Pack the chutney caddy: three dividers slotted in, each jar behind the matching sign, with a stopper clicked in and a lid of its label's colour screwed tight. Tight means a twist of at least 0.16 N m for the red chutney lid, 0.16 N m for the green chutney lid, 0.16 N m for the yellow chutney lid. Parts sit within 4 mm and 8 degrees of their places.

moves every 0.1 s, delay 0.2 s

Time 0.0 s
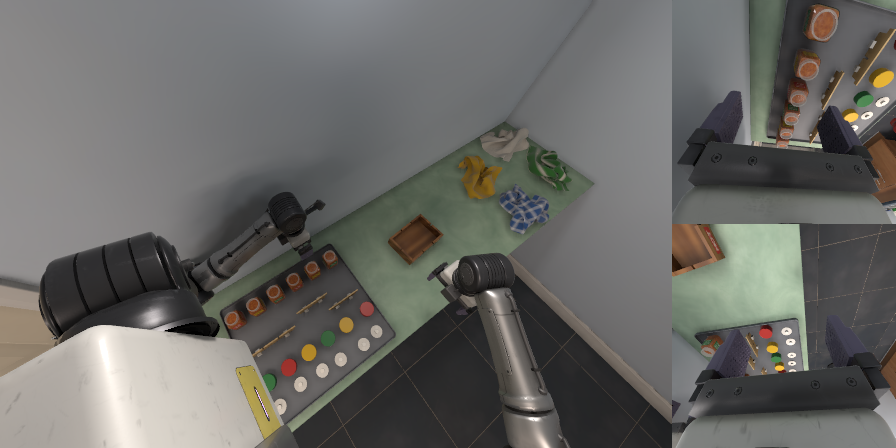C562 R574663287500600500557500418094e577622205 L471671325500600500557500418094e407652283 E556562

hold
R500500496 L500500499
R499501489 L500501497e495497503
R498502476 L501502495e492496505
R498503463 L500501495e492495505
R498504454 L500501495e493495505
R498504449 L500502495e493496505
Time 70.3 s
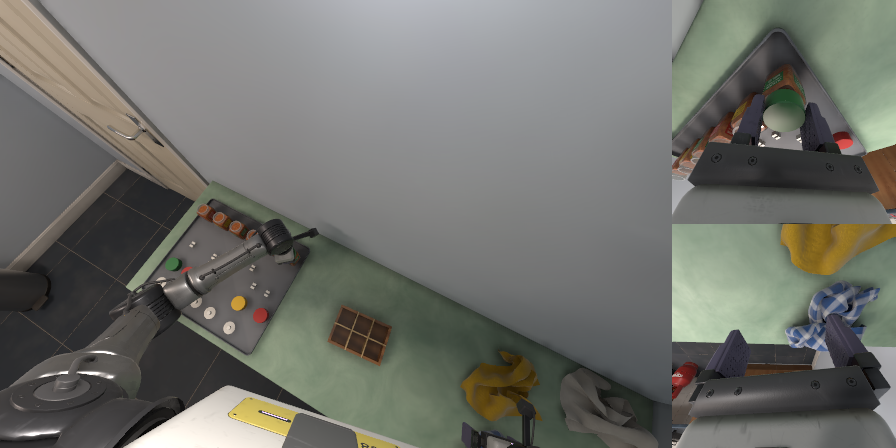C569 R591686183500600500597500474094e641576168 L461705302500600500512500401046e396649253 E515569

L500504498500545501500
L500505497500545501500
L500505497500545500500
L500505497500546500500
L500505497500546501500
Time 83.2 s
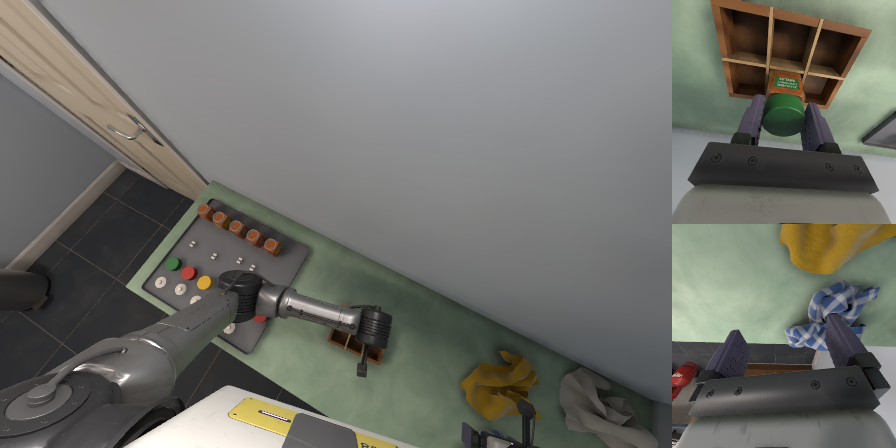C569 R591685183500600500597500474094e641576168 L523700245500600500409500541046e443655263 E515569

L500505500
L500505500
L500505500
L500505500
L500504500
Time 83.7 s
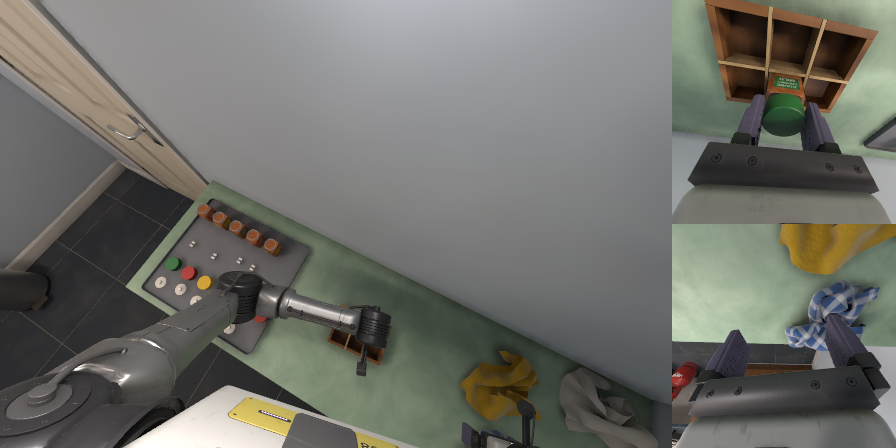C569 R591685183500600500597500474094e641576168 L523703245500600500409500541046e443655263 E515569

L500504500e499502496
L500505500
L500505500
L501503500
hold
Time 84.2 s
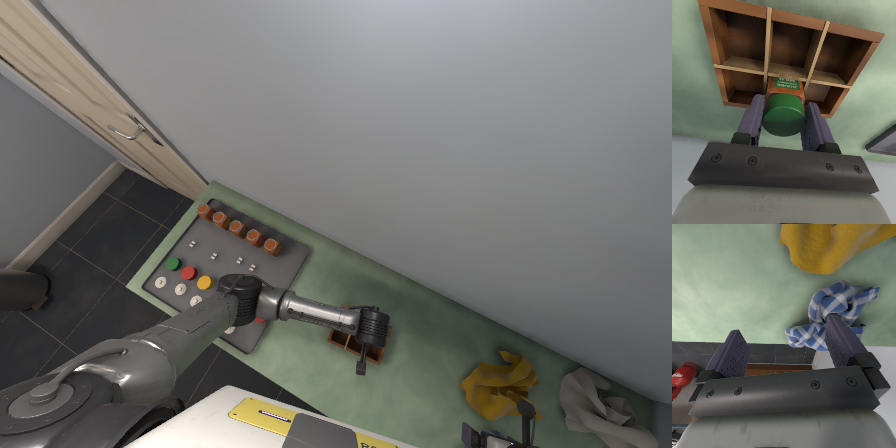C569 R591685183500600500597500474094e641576168 L523706245500600500409500541046e443656262 E515569

L500501500
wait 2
L500502500
L500505500
L500508500500503500500
L500509500500507500500
L500510500500510500500
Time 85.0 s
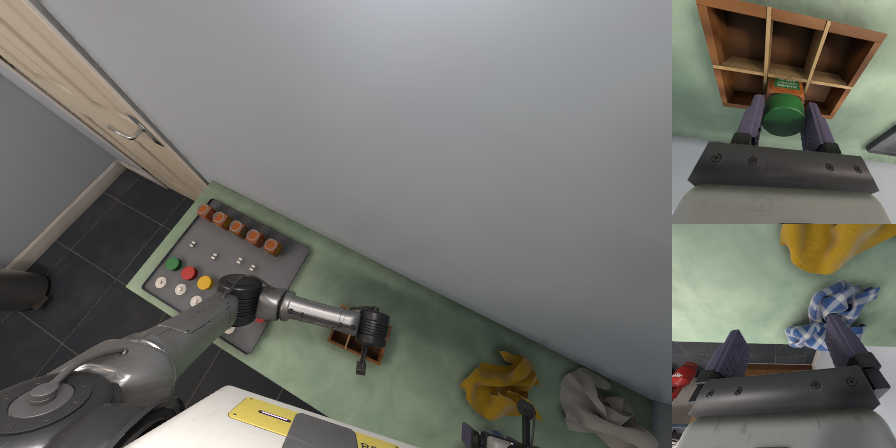C569 R591685183500600500597500474094e641576168 L523706245500600500409500541046e443656261 E515569

L500510500499511500500
L500510500499510500500
L500510500500507500500
L500510500500505500500
L500510500500504500500
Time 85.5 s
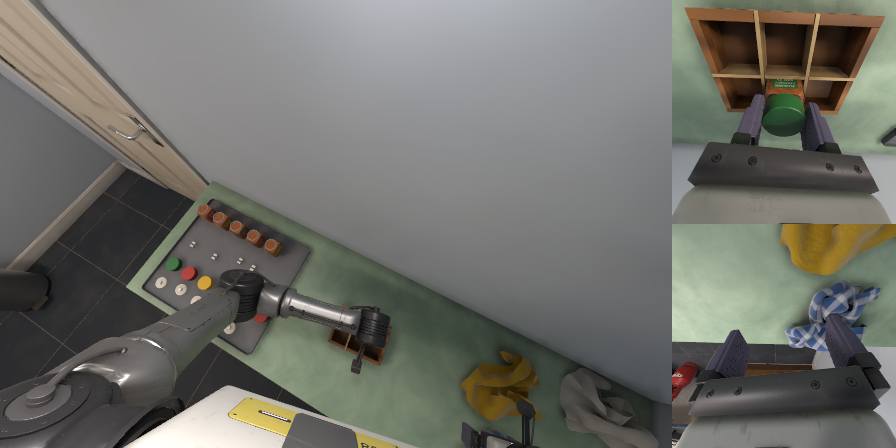C569 R590686183500600500597500474094e641577168 L523706245500600500416500554046e444655264 E515569

L500510500500504500500
L500510500499505500500
L500510500499505500500
L500510500500504500500
L500510500500505500500
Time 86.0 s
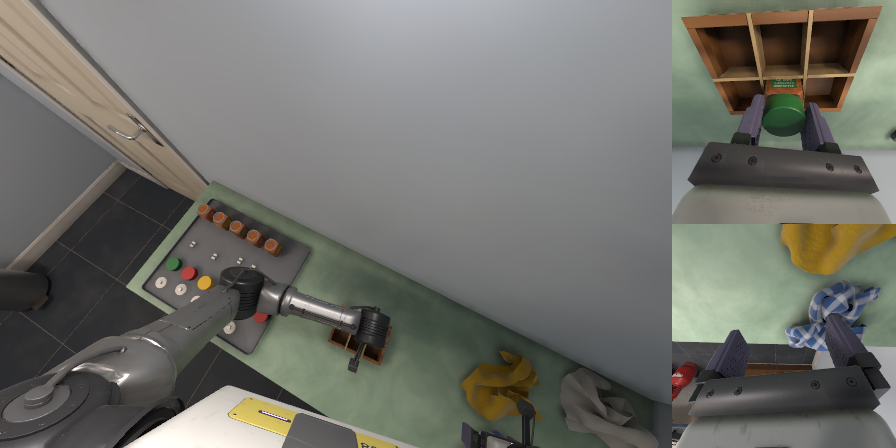C569 R590686183500600500597500474094e641577168 L523706245500600500420500559046e444654265 E515569

L501499500500500500500
hold
L501500500500499500500
L500500500
hold
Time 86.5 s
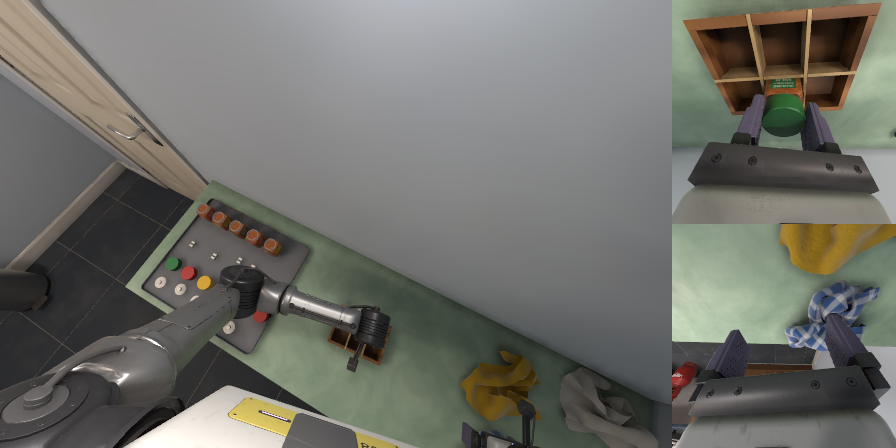C569 R591685183500600500597500474094e641576168 L523706245500600500421500561046e444654266 E515569

L500499500500499500500
L500500500500495500500
L500500500500493500510
L500500500500496500507
L500500500
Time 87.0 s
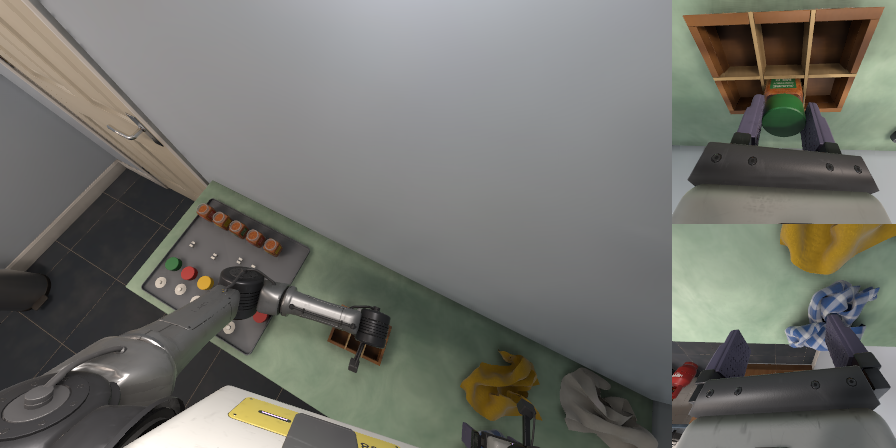C569 R591685183500600500597500474094e641576168 L523706245500600500417500556046e444654265 E515569

hold
hold
hold
hold
hold
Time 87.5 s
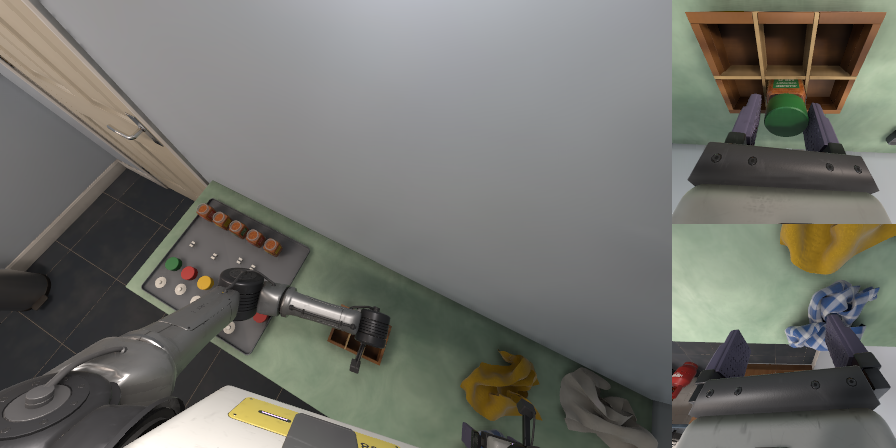C569 R591685183500600500597500474094e641576168 L523706245500600500417500555053e444654265 E515569

L500493500
L499485500
L495480501500498500500
L488480501500495500500
L474487502499489500500
L459495503499483500500
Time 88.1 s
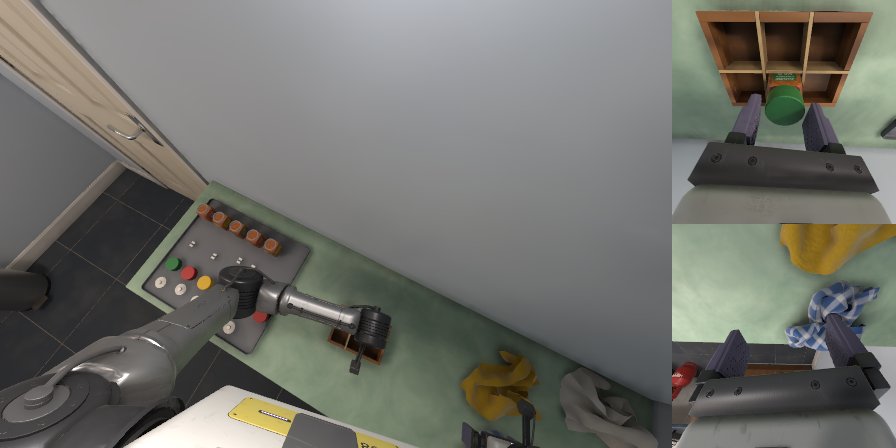C569 R591685183500600500597500474094e641576168 L522701245500600500416500554053e443654266 E515569

L445501504500479501500
L438503504500476501477e435498484
L435505505500474500500
L434506505500473500500
L435506505500473500500
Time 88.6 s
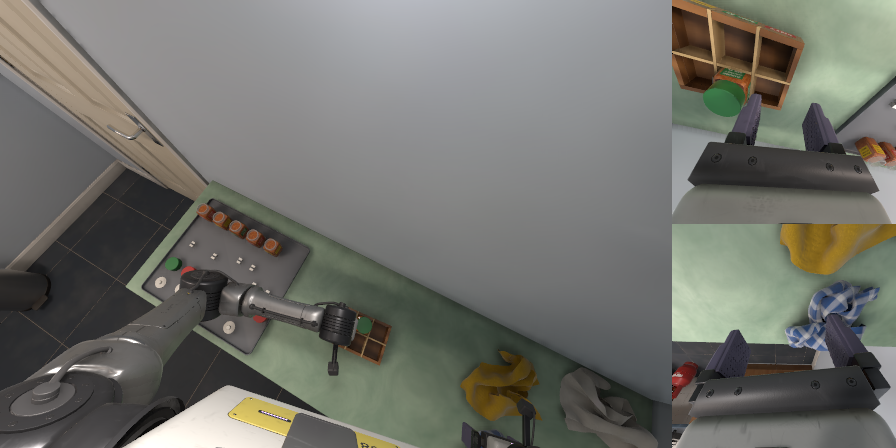C569 R591685183500600500597500474094e641576168 L499697247500600500403500524053e419654262 E515569

L435506505500474500500
L435506505500474501500
L435506505500474501500
L436506505500474500500
L435506505500474500500
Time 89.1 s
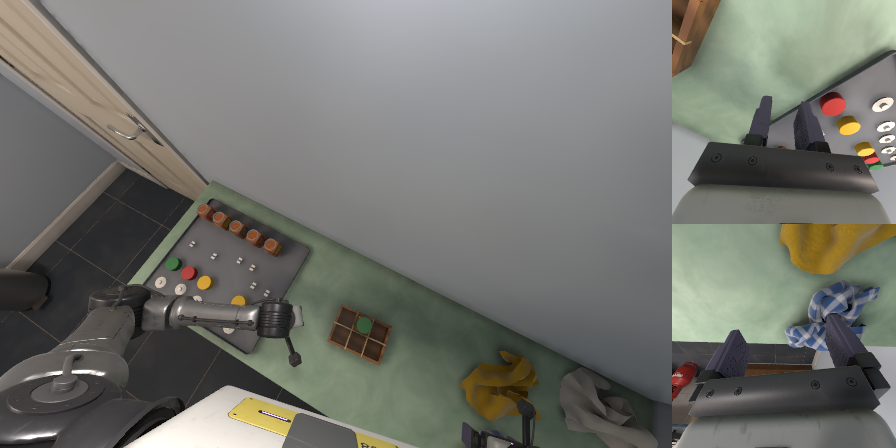C569 R591685183500600500597500474094e641576168 L463701250500600500403500474030e383641252 E515569

L435505505500474500500
L435505505500474500500
L435506505500474500500
L436506505500474501500
L440505504500475501500
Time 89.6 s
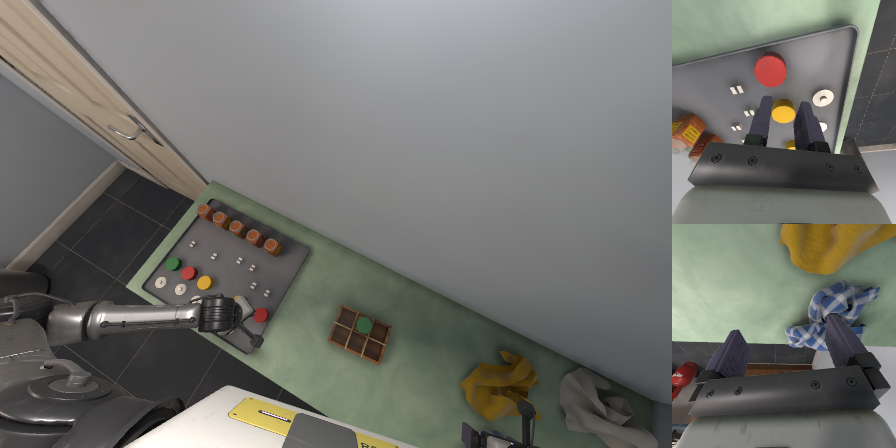C569 R591685183500600500597500474094e641576168 L424704253501600500431500428030e355610245 E515569

L446505504500478500500
L459509503500484500500
L474513502500490500500
L488514500500495500500
L497513500
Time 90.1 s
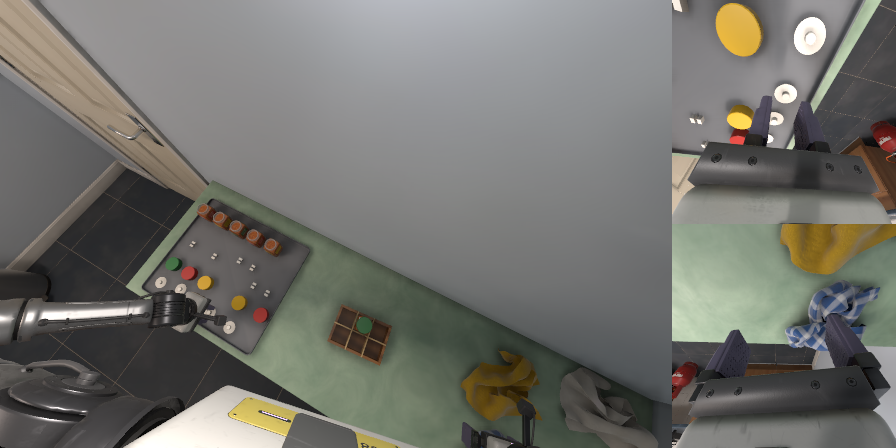C569 R590686183500600500597500474094e641576168 L397708255500600500464500407030e349596245 E515569

L500509500
L501505500
hold
hold
hold
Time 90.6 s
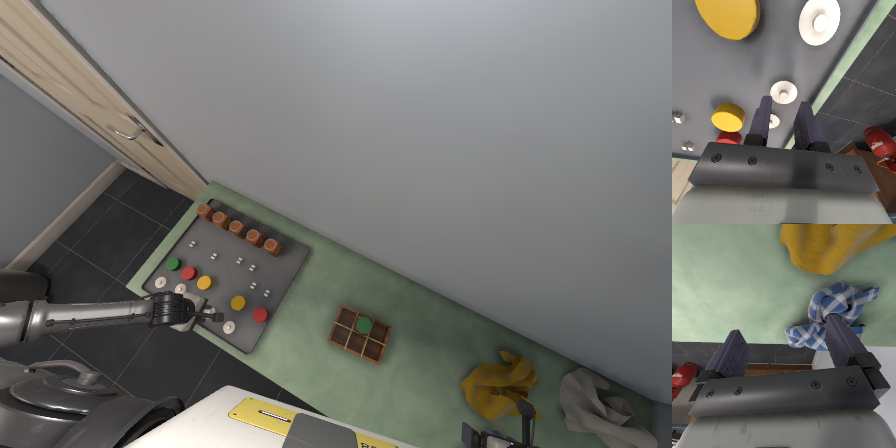C569 R591685183500600500597500474094e641576168 L395713255500600500466500406030e350599244 E515569

L499505501
L499510500
L500515500
L501518500
L500516500
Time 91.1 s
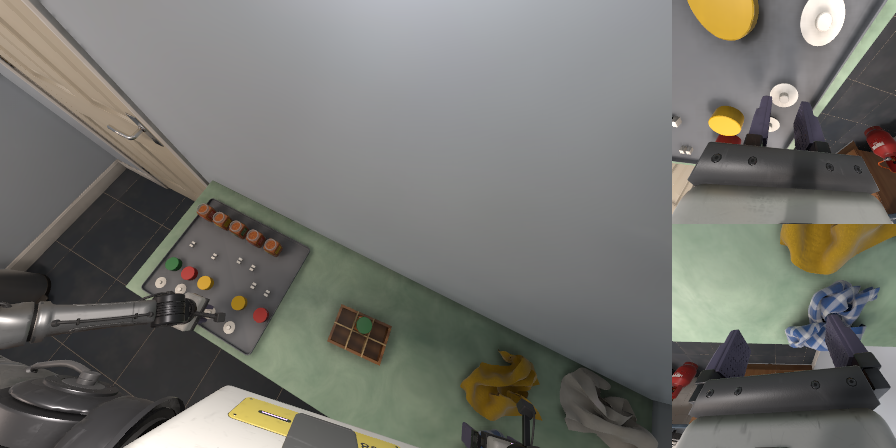C569 R591686183500600500597500474094e641576168 L395716255500600500466500406030e351601244 E515569

L500512500
L499506500
L500502500
hold
L500500500501500500470
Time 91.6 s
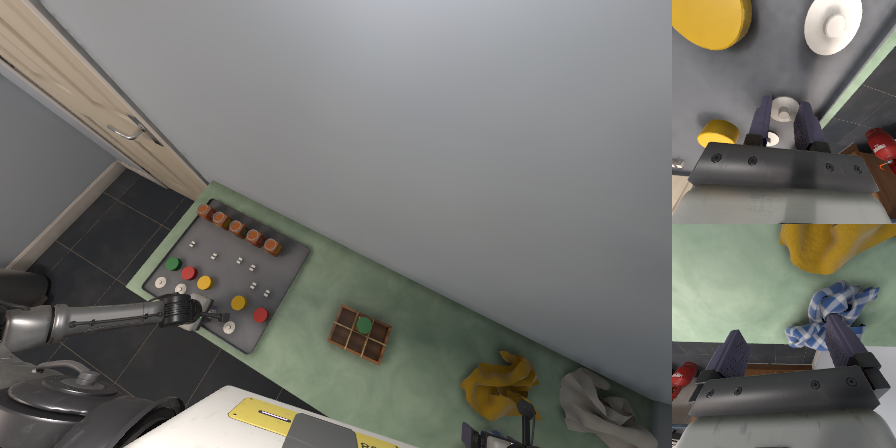C569 R591685183500600500597500474094e641576168 L395722255500600500466500406030e353607242 E515569

hold
hold
hold
hold
hold
hold
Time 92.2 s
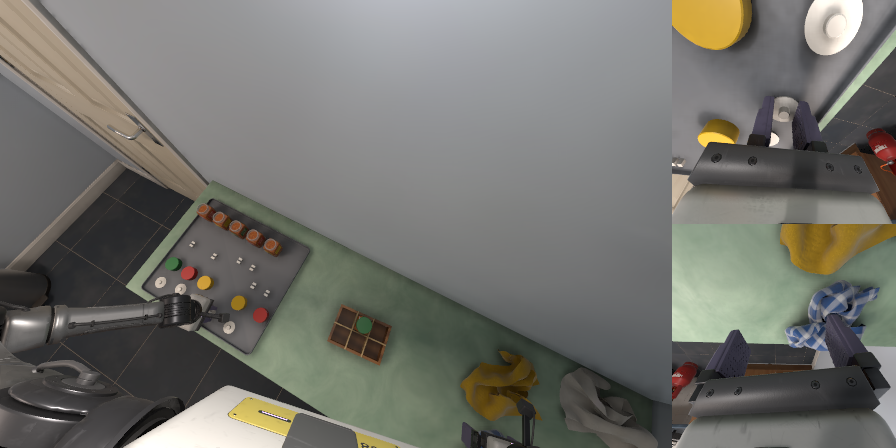C569 R591686183500600500597500474094e641576168 L395722255500600501466501406021e353607242 E515569

hold
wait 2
L500493500
L501484502499499500500
L502478512499494500500
L505476524500488500500
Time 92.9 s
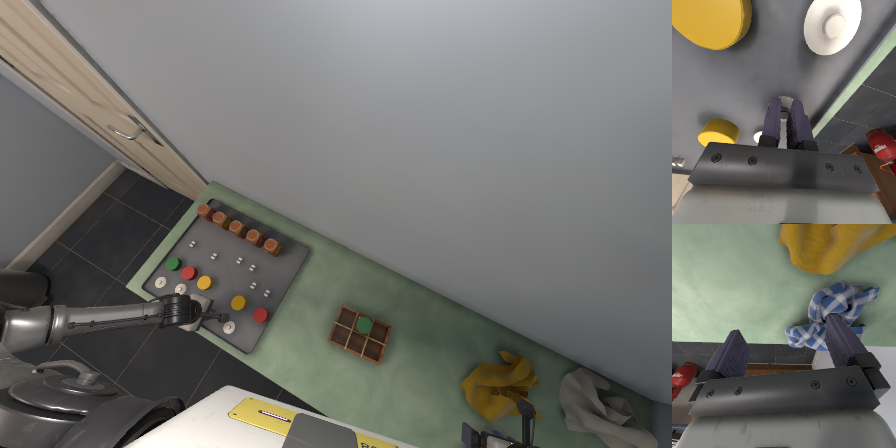C569 R591685183500600500597500474094e641576168 L395720255500600501466501406012e352604243 E515569

L509477539500480500500
L512479552500473500500
L515480558500470500500
L515480560500469500500
L515480561500468500500
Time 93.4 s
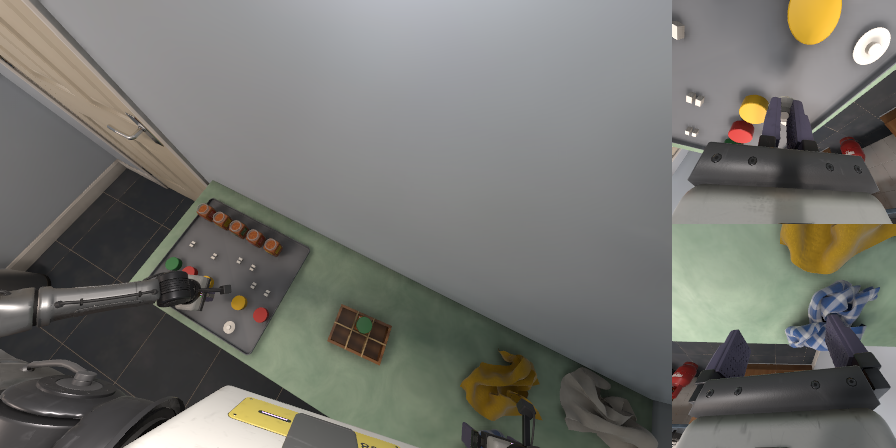C569 R591685183500600500597500474094e641576168 L399708274500600500500500400012e352601249 E515569

L514480562500468500500
L514480561500469500500
L514480560500469500500
L513481554500472500500
L511485547501476501500
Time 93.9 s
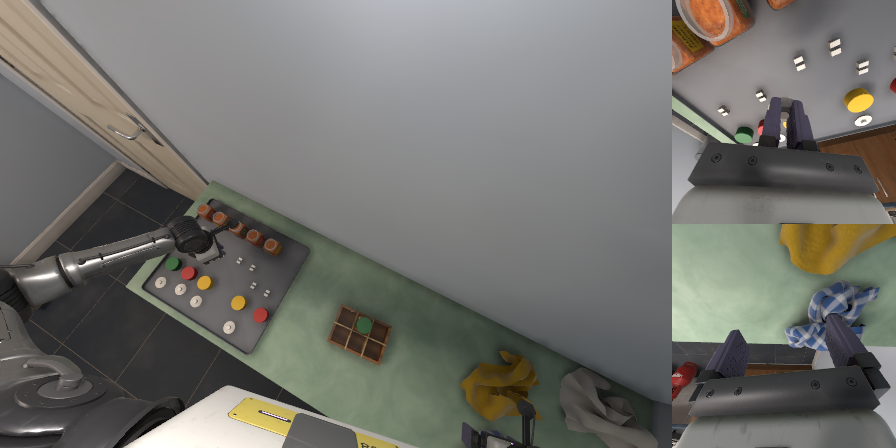C569 R591685183500600500597500474094e641576168 L406698304500600500552499414012e357608255 E515569

L508494534501482501500
L505503521500489500500
L502510510500495500500
L500513503
L500510500
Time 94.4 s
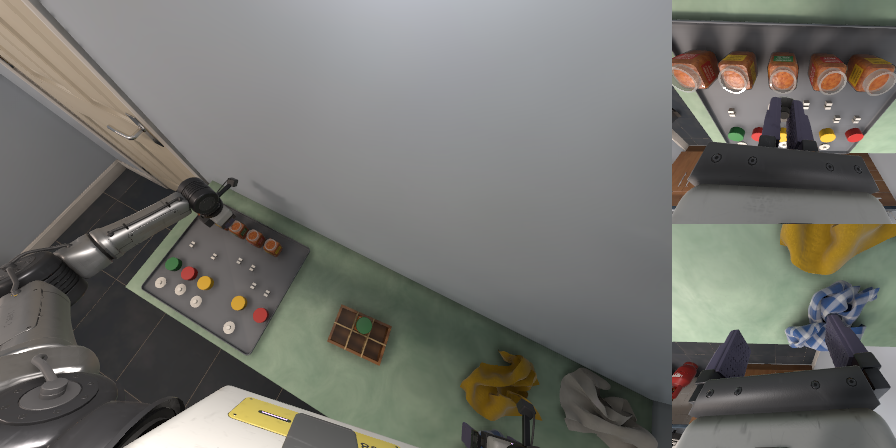C569 R591686183500600500597500474094e641577168 L412693327500600499581499442012e368619264 E515569

hold
L500501500
L500501500
hold
hold
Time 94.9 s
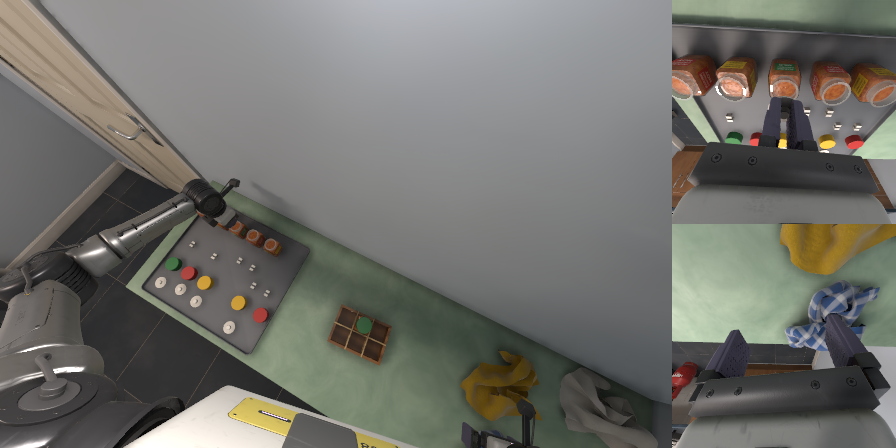C569 R591686183500600500597500474094e641576168 L412696327500600500581500442012e369620264 E515569

hold
L500507500
L501513500
L502516500
L500516500
